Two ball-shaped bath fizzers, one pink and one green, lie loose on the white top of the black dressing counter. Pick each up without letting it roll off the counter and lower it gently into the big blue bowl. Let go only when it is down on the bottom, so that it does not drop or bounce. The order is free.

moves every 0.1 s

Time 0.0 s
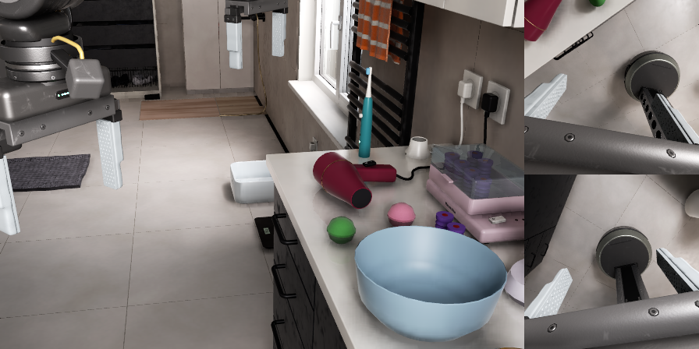C523 R455565378500600500441500419110e397463361 L501554495500600500442500419110e455467535

hold
R500502500 L500501500
R500506500e500506500 L500506500e500506500
R500512500e499513500 L500513500e500513500
R500519500e499519500 L500519500e499520500
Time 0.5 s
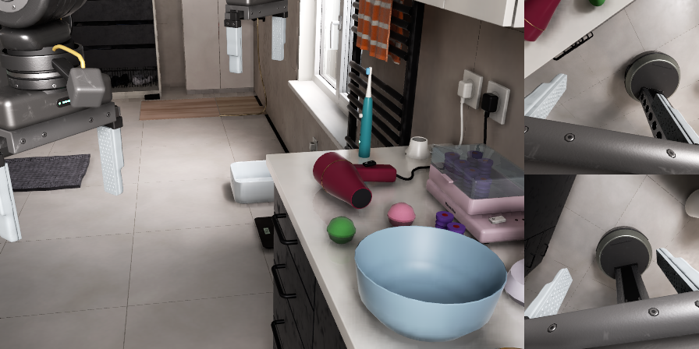C523 R455567378500600500441500419110e397466361 L501557495500600500442500419110e455470535

R500523500e500523500 L500523500e501523500
R500528499e502525499 L500528500e502526501
R499528500e502525499 L500528499e503525501
R500525500e501523499 L500524499e501523500
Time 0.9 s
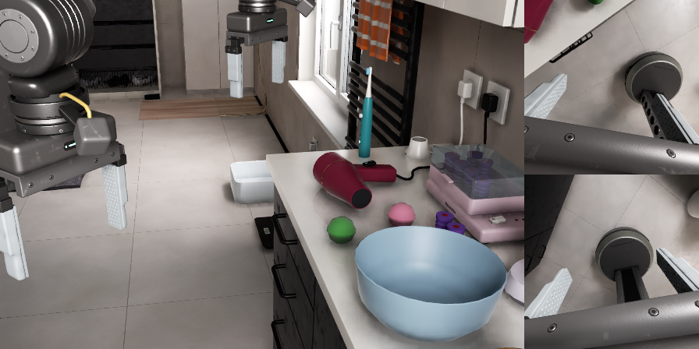C523 R455578378500600500441500419110e398476361 L501568495500600500442500419110e456480536

R500523500e500522500 L499522500e500522500
R500520500e499521500 L499520500e499521500
R499520500e499521500 L499520500e499521500
R499521500e499522500 L500521500e500522500
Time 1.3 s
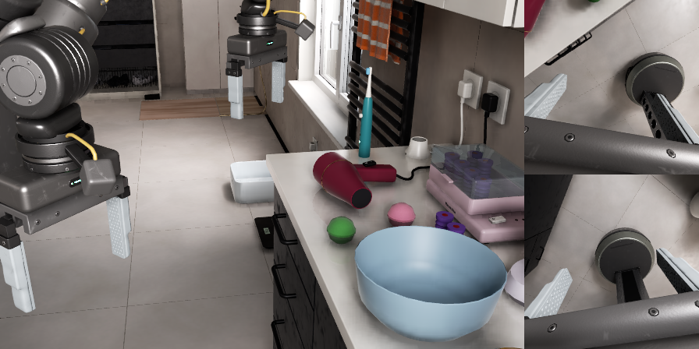C523 R455587378500600500441500419110e398485361 L501576495500600500442500419110e456489536

R500522499e500522500 L500522500e500523500
R500522500e500522500 L500522500e500522500
R500521500e500521500 L500521500e499521500
R500521500e500521500 L500521500e500521500
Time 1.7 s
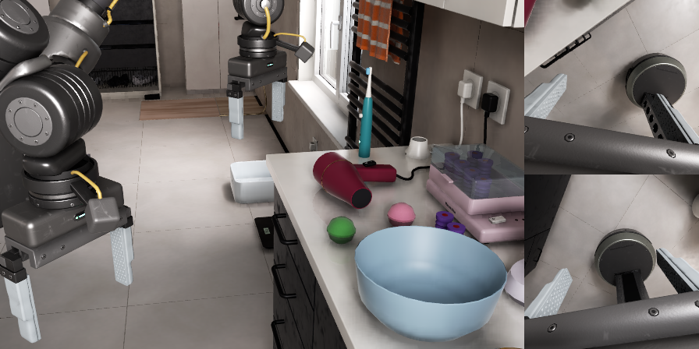C523 R455596378500600500441500419110e398494361 L501585495500600500442500419110e456498536

R500520500e500521500 L499520500e500521500
R500521500e500521500 L499521500e500521500
R500521500e499521500 L500520499e499521500
R499517500e497520501 L500517500e498520499
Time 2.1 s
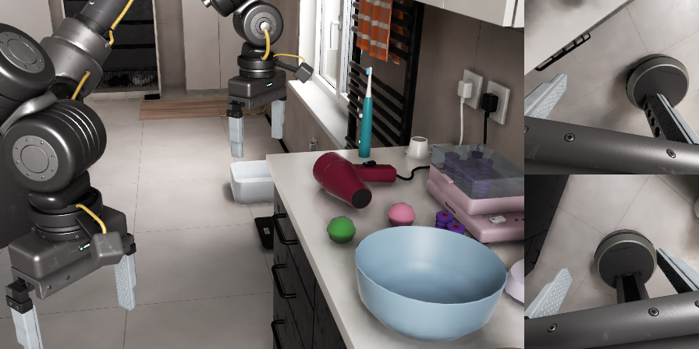C523 R455604378500600500441500419110e398502361 L501594495500600500442500419110e456506536

R499511500e496515501 L500511500e497515498
hold
hold
hold
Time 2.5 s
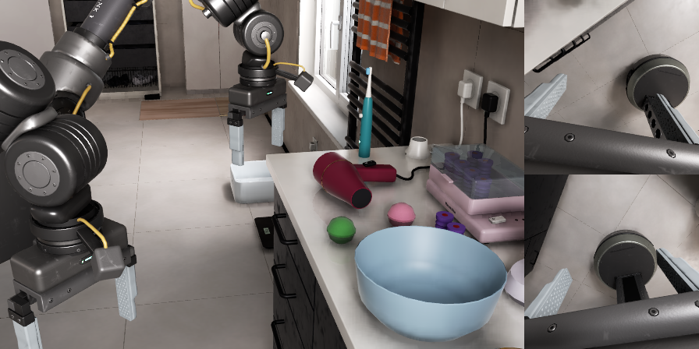C523 R455607378500600500441500419110e396506361 L501596495500600500442500419110e455510535

hold
hold
L502501499500500500464
L512506498499500498500
